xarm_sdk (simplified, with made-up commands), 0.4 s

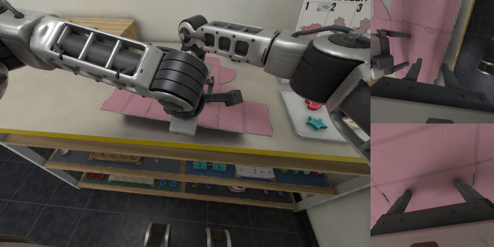R 535 22 15, 0 0 -100, -12 -99 0, 110. L 384 16 67, 50 -6 -87, -86 10 -50, 50. Base. Head 5 50. Camera 115 6 364, 64 6 -76, 9 -100 0
right.set_servo_cartesian([535.1, 22.2, 14.8, 180.0, -0.2, -6.7])
right.set_gripper_position(847)
left.set_servo_cartesian([383.9, 15.5, 67.5, -149.9, 0.0, -96.9])
left.set_gripper_position(388)
base.move(0.0, 0.0, 0.0)
head.move(5.0, 50.0)

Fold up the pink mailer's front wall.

right.set_servo_cartesian([534.9, 22.2, 3.9, 179.9, 0.1, -6.7])
right.set_gripper_position(849)
left.set_servo_cartesian([382.3, 9.5, 66.5, -147.7, 0.2, -96.9])
left.set_gripper_position(348)
base.move(0.1, 0.0, 0.0)
head.move(5.2, 49.8)
